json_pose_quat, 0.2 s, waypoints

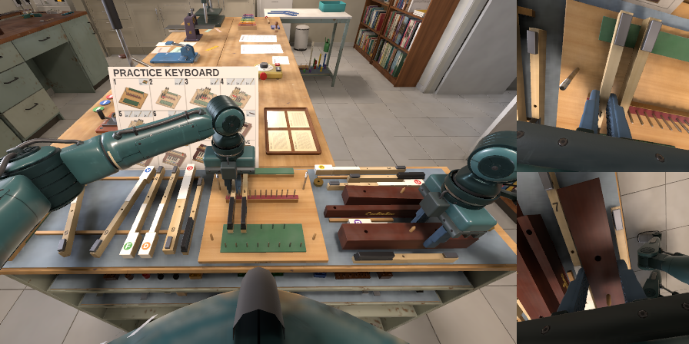R 353 -351 71, -1 0 -100, -100 -1 1, 40. L 484 64 61, 0 0 -100, 0 -100 0, 11. Base. Head 0 45. Camera 111 0 487, 71 0 -70, 0 -100 0
{"right": {"position": [0.353, -0.351, 0.071], "rotation": [0.001, 0.711, -0.703, -0.002], "gripper": 0.040}, "left": {"position": [0.484, 0.064, 0.061], "rotation": [0.000, 1.000, 0.002, 0.000], "gripper": 0.011}, "base": [0.000, 0.000, 0.000], "head": [0.001, 0.780]}

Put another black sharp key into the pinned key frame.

{"right": {"position": [0.352, -0.358, 0.094], "rotation": [0.000, 0.711, -0.703, -0.003], "gripper": 0.000}, "left": {"gripper": 0.000}, "head": [0.002, 0.780]}
